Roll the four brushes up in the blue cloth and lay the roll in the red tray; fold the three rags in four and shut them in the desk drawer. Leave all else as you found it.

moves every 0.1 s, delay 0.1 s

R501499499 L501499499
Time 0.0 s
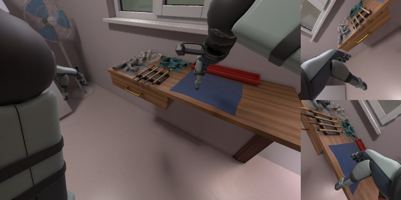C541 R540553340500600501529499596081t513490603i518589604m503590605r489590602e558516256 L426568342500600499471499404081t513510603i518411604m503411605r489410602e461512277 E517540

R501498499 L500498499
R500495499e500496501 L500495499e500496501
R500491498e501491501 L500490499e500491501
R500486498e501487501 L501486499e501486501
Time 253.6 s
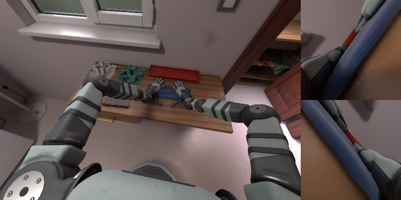C555 R546662377496590543493457590025t546587563i523620581m504629586r485622582e587587291 L512663382519590539462544418025t545413563i523380581m504371586r485379582e449580319 E510555

hold
hold
hold
R499496499501499500500t501500500 L499496498501500501500
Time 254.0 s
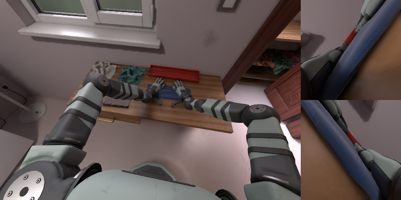C555 R546662377496590543493457590025t547587563i523620581m504629586r485622582e587587291 L513663382519590539462544418025t546413563i523380581m504371586r485379582e450580319 E510555

R499490498 L499490497t499499500
R498486494t499500500 L499486493t501500500
R497486488t498501500 L498485487
R496489477t497501500 L495489477
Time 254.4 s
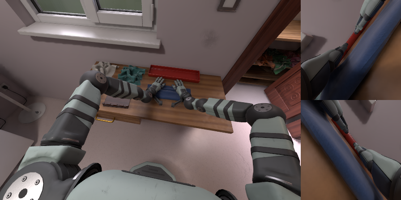C556 R545659375496590544492456589025t548587562i523620581m504629586r485622582e588584290 L512659380518590540462544419025t547413563i523380581m504371586r485379582e448577319 E510555

R495492469t496502500 L494493469t501500500
R494496464t499500500e513498492 L494497464
R493499463t501499500 L494499463t499500500
R493500465t504499500 L494499465t498499500
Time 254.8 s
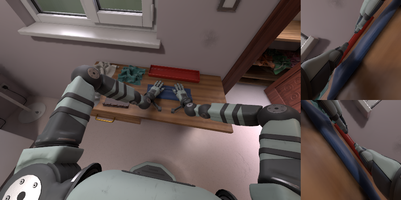C555 R543656363496590544492456589024t546588562i523620581m504629586r485622582e594581287 L510657367519590540462544419025t548413562i523380581m504371586r485379582e444571319 E510555

R494500468 L493501468t497499500e495498500
R495504471t499501500 L494505472t496498500e499503500
R496507476 L495507476t499500500e503504500
R497506486 L497506486t501501500e502505500
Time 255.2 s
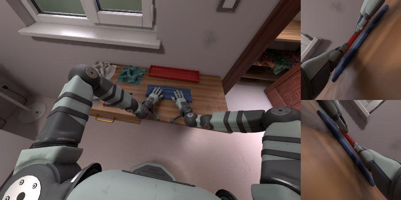C555 R541658350496590544492456589025t548587562i523620581m504629586r485622582e597581285 L508659355518590540462544419024t545412563i523380581m504371586r485379582e443570319 E510555

Rt500499500 L499502495t504502500e500503500
R500500499t501500500 Lt503501500e500500501
Rt499500500 Lt496498500
Rt499501500 Lt498499500
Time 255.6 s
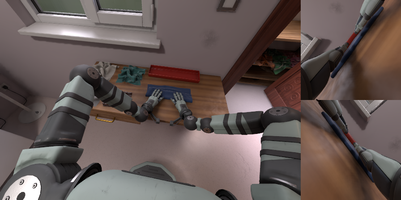C555 R540659348496590544492456589025t548587562i523620581m504629586r485622582e596582285 L507659352518590540462544419025t548413563i523380581m504371586r485379582e443571319 E510555

Lt499500500
Lt501500500
hold
Rt501500500
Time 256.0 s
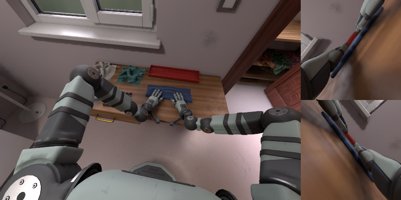C555 R540659348496590544492456589025t547587562i523620581m504629586r485622582e596582285 L507659352518590540462544419025t547413562i523380581m504371586r485379582e443571319 E510555

hold
Rt499500500
Rt497501500
hold
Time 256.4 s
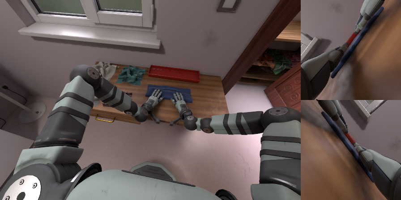C555 R540659348496590544492456589025t548587562i523620581m504629586r485622582e596581285 L507659352518590540462544419025t547413562i523380581m504371586r485379582e443571319 E510555

Rt499500500
hold
hold
hold
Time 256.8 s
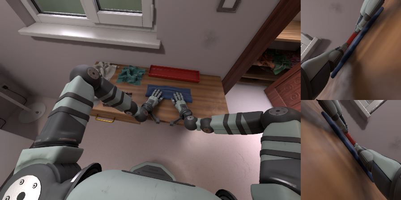C555 R540659348496590544492456589025t546587562i523620581m504629586r485622582e596581285 L507659352518590540462544419025t547413562i523380581m504371586r485379582e443571319 E510555

hold
hold
hold
hold
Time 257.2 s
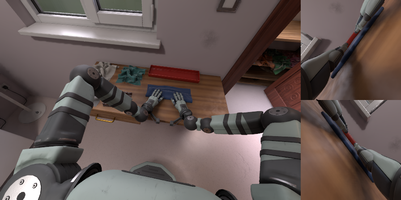C555 R540659348496590544492456589025t546587562i523620581m504629586r485622582e596581285 L507659352518590540462544419025t547413562i523380581m504371586r485379582e443571319 E510555

hold
hold
hold
R501495509 L502495510
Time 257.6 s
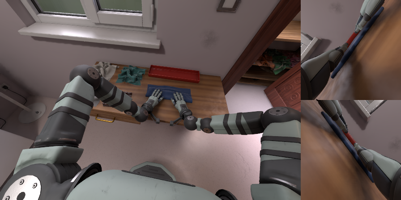C555 R540659348496590544492456589025t546587562i523620581m504629586r485622582e596581285 L507659352518590540462544419025t547413562i523380581m504371586r485379582e443571319 E510555

R503492521 L504492521
R506494531500501500500e498500501 L506493532
R507498537e493505505 L507497537
R507500540e488505508 L507499540
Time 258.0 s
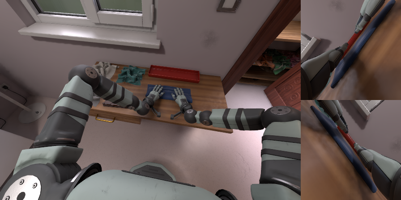C555 R542657358496590544492456589025t546587562i523620581m504629586r485622582e596581286 L509657363518590540462544419025t547413562i523380581m504371586r485379582e443571319 E510555

R506501540e485505509 L507500540
R505503534e484507509 L506502534
R504507525e485510508 L504507524
R502509514e489511505 L502509514
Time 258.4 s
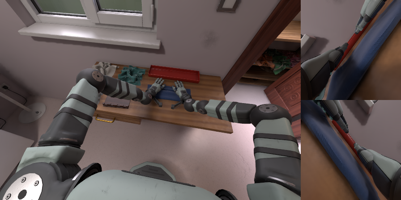C556 R545659374496590544492456590025t546587562i523620581m504629586r485622582e591583289 L512659378518590540462544419025t547413562i523380581m504371586r485379582e446575319 E510555

R501509505 L501510505
R500506500 L500506500
R500502499
hold
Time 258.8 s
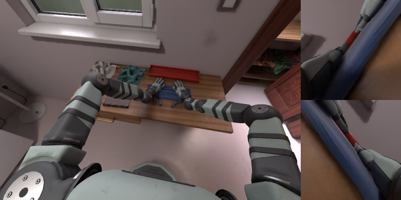C556 R545662376496590544492456589025t546587562i523620581m504629586r485622582e588586290 L512662381518590540462544419025t547413562i523380581m504371586r485379582e449578319 E510555

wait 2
L500500499
R500500498 L500501499
R500501498
R499502498 L499501498
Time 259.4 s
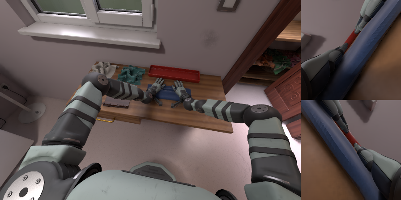C556 R545662376496590544492456589025t546587562i523620581m504629586r485622582e587586290 L513662381518590540462544419025t547413562i523380581m504371586r485379582e449579319 E510555

R498501494 L498501493
R498502488 L498502488
R498502485 L497501486
R498501485t502499500 L497501486
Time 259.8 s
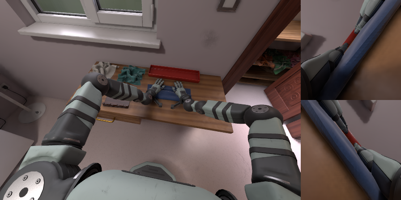C555 R545662375496590544493456589025t546587562i523620581m504629586r485622582e588586290 L512663379518590540462544419025t547413562i523380581m504371586r485379582e449579319 E510555

R498502486t501500501 L497501487
R498502486 L498500487
R498501485t501500500 L498500486
R498501485t499500500 L497501486
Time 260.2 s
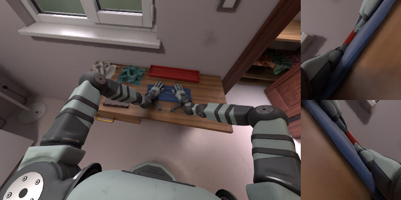C555 R544662370496590544493456589025t548587562i523620581m504629586r485622582e590585289 L511663374519590540462544419025t547413562i523380581m504371586r485379582e447577319 E510555

R498501485 L497501486
R498501485t499500500 L497501486
R498502485 L498501486
R498502486 L497501486
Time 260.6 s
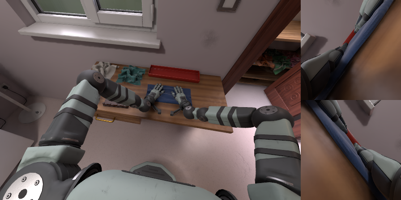C555 R543662363496590544493456589025t546587562i523620581m504629586r485622582e592584288 L510663368519590540462544419024t546412562i523380581m504371586r485379582e446576319 E510555

R498501486 L497501486
R498501485 L497501486t501501501
R498501486 L497501487
R498501486 L498501486
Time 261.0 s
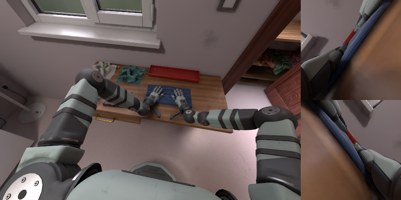C555 R542662357496590544493456589025t547587562i523620581m504629586r485622582e594584287 L509663362519590540462544419024t546412562i523380581m504371586r485379582e446575319 E510555

R498501485t499500501 L498501486
R498501486 L497501486
R498501486t498500501 L497501486
R498501485 L498501486
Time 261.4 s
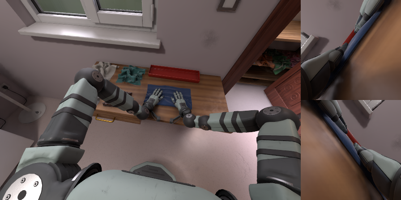C555 R541662352496590544492456589025t546587562i523620581m504629586r485622582e594583287 L508663356519590540462544419024t547412562i523380581m504371586r485379582e445574319 E510555

R498501486t498500501 L498501486
R498501486t498500500 L497500486
R498501486 L498500486
R498501486t497501500 L498501486t500501501
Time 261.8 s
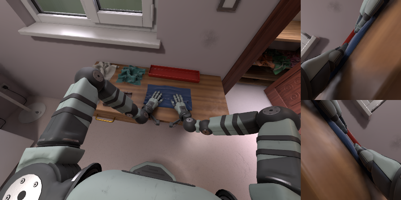C555 R540662347496590544492456589024t545587563i523620581m504629586r485622582e594583287 L507663352519590540462544419025t547413562i523380581m504371586r485379582e446573319 E510555

R497501485t497501501 L497501486
R498501486 L497501487
R499500491 L498500492t501501501
Rt500499501 Lt502501501
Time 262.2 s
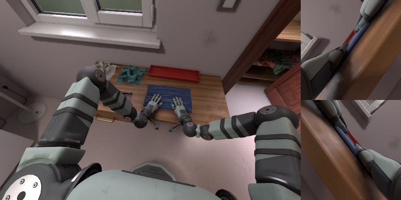C555 R539663341496590544492456589023t542589562i523620581m504629586r485622582e593583288 L506663345519590540462544419025t546413562i523380581m504371586r485379582e448572319 E510555

Lt501501501
hold
Rt499500500 Lt500500501
hold
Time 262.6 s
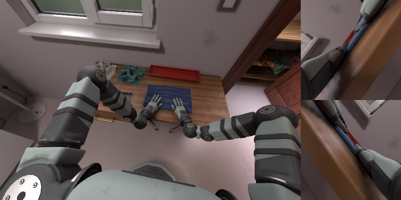C555 R539662340496590544492456589024t542588563i523620581m504629586r485622582e593582288 L506663345519590540462544419025t547413563i523380581m504371586r485379582e448572319 E510555

hold
hold
Lt499500500
hold
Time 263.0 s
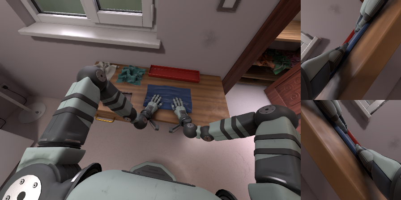C555 R539662340496590544492456589024t541588562i523620581m504629586r485622582e593582288 L506663345519590540462544419025t547413563i523380581m504371586r485379582e448572319 E510555

hold
hold
hold
R499500497 L500500497t500500501
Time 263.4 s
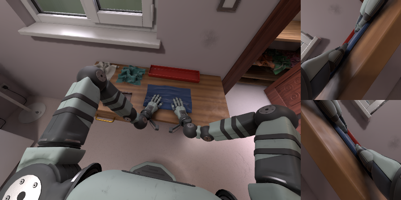C555 R539663340496590544492456589023t541588562i523620581m504629586r485622582e593582288 L506663345519590540462544419025t546413562i523380581m504371586r485379582e449572319 E510555

R499500494 L499500494
R498500491 L498500491
R498500490 L498500491
R498500490 L498500491t501501501
